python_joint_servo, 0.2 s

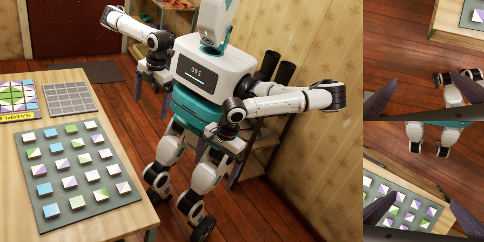R joints 118 16 -87 97 -62 97 -97, 372 -17 294, 0 0 -100, 0 100 0, 128. L joints -23 126 29 119 -60 76 -139, 373 305 216, 0 0 -100, 0 -100 0, 128. Torso joints 324. Base. Camera 1089 617 971, -66 -45 -60, -65 74 17
right.servo_j([2.052, 0.287, -1.526, 1.694, -1.086, 1.686, -1.695])
right.gripper.move(0.128)
left.servo_j([-0.401, 2.202, 0.510, 2.069, -1.044, 1.326, -2.422])
left.gripper.move(0.128)
torso.move(0.324)
base.move(0.000, 0.000, 0.000)

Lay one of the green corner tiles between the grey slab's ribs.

right.servo_j([2.053, 0.289, -1.525, 1.699, -1.086, 1.685, -1.692])
left.servo_j([-0.399, 2.203, 0.510, 2.071, -1.043, 1.327, -2.420])
base.move(0.011, 0.001, 0.092)
